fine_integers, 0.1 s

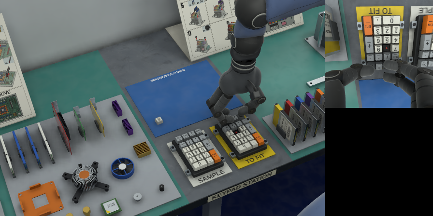R 679 -23 887, 0 6 -100, -2 100 6, 18, tips 0 -21 158, 15 20 160, -15 19 160. Camera -237 438 1964, 67 -19 -72, -31 -95 -3
67867,-2334,88664,316,-31396,-951,1824,0,-2127,15805,1517,1954,15974,-1517,1938,15966

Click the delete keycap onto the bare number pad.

67916,-2317,88487,316,-31409,-983,1843,0,-2157,15871,1517,1944,15982,-1517,1896,15953
